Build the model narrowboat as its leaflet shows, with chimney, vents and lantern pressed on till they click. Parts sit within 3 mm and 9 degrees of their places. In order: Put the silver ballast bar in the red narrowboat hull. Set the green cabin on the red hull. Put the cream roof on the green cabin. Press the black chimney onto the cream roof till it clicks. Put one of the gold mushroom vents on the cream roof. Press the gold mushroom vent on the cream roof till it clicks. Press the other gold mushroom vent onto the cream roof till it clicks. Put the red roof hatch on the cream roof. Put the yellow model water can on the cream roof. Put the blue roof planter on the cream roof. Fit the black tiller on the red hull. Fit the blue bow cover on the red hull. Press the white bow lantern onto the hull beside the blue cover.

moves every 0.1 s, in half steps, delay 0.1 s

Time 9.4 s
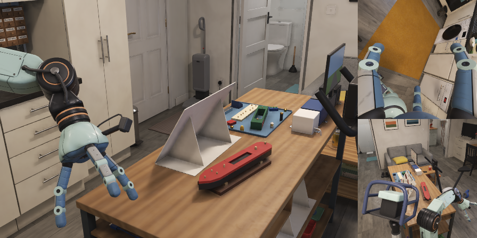C521 R464591389538573443448466421142t500418647i571541647m429541647e354533424

hold
R500496500
R500484500e500486500
R500470500e500468498
R502458500e500458498
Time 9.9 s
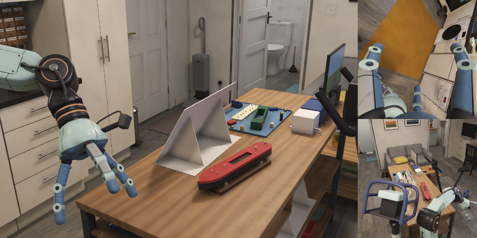C521 R464588389538573443448466421142t500418647i571541647m429541647e354530424

R502448502e500458498
R500448500e498458498
R500454500e500458498
R500460500e500456498
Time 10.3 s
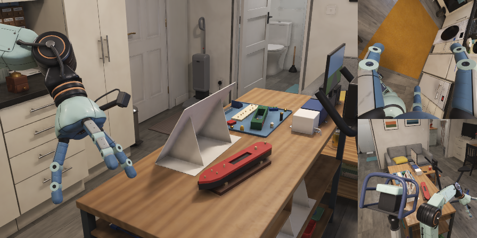C521 R465578389538573443448466421142t500418647i571541647m429541647e354523424

R502460500e500456498
R500456500500500498500e498454498
R500458500e498454498
R500462500e502454498
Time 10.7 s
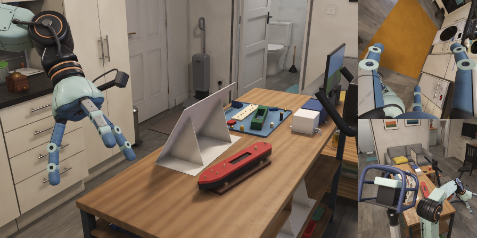C521 R465567389539573444448467421142t500418647i571541647m429541647e354510423

R500468500e504456496
R500474500e504456496
R500486500500500502500e504470496
R500500500
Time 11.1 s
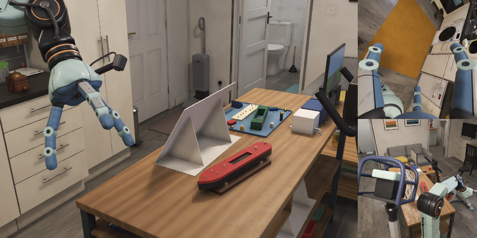C521 R465561389539573444448467421142t500418647i571541647m429541647e354503423

hold
hold
hold
hold
